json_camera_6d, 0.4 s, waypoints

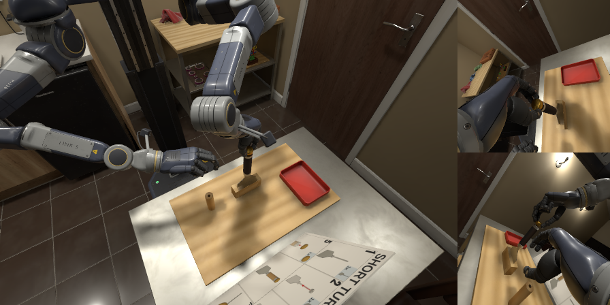R -66 49 666, 60 46 65, 79 -43 -43, 43, tips 15 18 124, 24 77 125, 6 76 125, -10 40 66, -21 39 60. L 54 -10 620, 4 63 78, -53 67 -51, 20, tips 14 -30 125, 24 -65 125, 6 -64 125, -10 -42 56, -22 -42 51. Base. Camera 1521, -4 -62 -78
{"right": {"position": [-0.066, 0.049, 0.666], "rotation": [-0.083, -0.775, 0.627, 0.795, -0.431, -0.428], "gripper": 0.043, "thumb": [0.015, 0.018, 0.124], "index": [0.024, 0.077, 0.125], "middle": [0.006, 0.076, 0.125], "ring": [-0.010, 0.040, 0.066], "little": [-0.021, 0.039, 0.060]}, "left": {"position": [0.054, -0.010, 0.620], "rotation": [0.845, 0.396, -0.359, -0.534, 0.671, -0.515], "gripper": 0.020, "thumb": [0.014, -0.030, 0.125], "index": [0.024, -0.065, 0.125], "middle": [0.006, -0.064, 0.125], "ring": [-0.010, -0.042, 0.056], "little": [-0.022, -0.042, 0.051]}, "base": [0.000, 0.000, 0.000]}

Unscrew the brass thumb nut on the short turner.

{"right": {"position": [-0.066, 0.049, 0.666], "rotation": [-0.083, -0.775, 0.627, 0.795, -0.431, -0.427], "gripper": 0.044, "thumb": [0.015, 0.018, 0.124], "index": [0.024, 0.077, 0.125], "middle": [0.006, 0.076, 0.125], "ring": [-0.010, 0.040, 0.065], "little": [-0.021, 0.039, 0.060]}, "left": {"position": [0.054, -0.011, 0.619], "rotation": [0.832, 0.413, -0.370, -0.553, 0.663, -0.505], "gripper": 0.024, "thumb": [0.014, -0.027, 0.125], "index": [0.024, -0.068, 0.125], "middle": [0.006, -0.067, 0.125], "ring": [-0.010, -0.042, 0.056], "little": [-0.022, -0.042, 0.051]}, "base": [0.000, 0.000, 0.000]}
